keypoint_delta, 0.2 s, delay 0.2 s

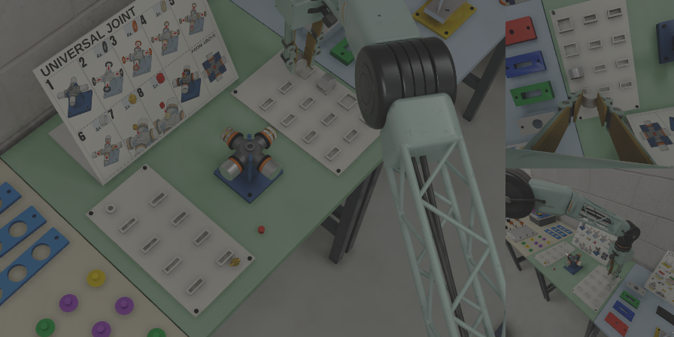R 152 1285 1071, 0 100 1, -89 0 -45, 36. Base. Camera 1359, 3 86 51, 100 -3 0

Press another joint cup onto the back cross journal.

R445484465495501465504500529 B500500500
